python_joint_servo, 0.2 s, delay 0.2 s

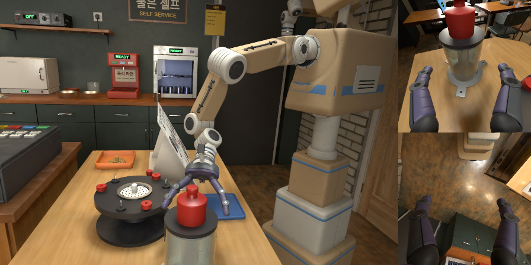R joints 142 5 -117 78 -84 54 64, 385 -139 474, 0 0 -100, 0 100 0, 126, tips 0 -74 146, 0 74 147. L joints -7 84 -68 76 -67 -37 -33, -137 778 139, -67 62 -41, 68 73 0, 126, tips 0 75 146, 0 -74 147. Torso joints 607. Base. Camera -589 1095 480, 79 -55 -27, -56 -82 4
right.servo_j([2.472, 0.080, -2.040, 1.364, -1.465, 0.942, 1.112])
right.gripper.move(0.126)
right.move_thumb(0.000, -0.074, 0.146)
right.move_index(0.000, 0.074, 0.147)
left.servo_j([-0.115, 1.473, -1.179, 1.319, -1.163, -0.653, -0.572])
left.gripper.move(0.126)
left.move_thumb(0.000, 0.075, 0.146)
left.move_index(0.000, -0.074, 0.147)
torso.move(0.607)
base.move(0.000, 0.000, 0.000)

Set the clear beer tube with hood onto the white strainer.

right.servo_j([2.472, 0.080, -2.040, 1.363, -1.465, 0.942, 1.112])
left.servo_j([-0.108, 1.445, -1.175, 1.284, -1.184, -0.658, -0.566])
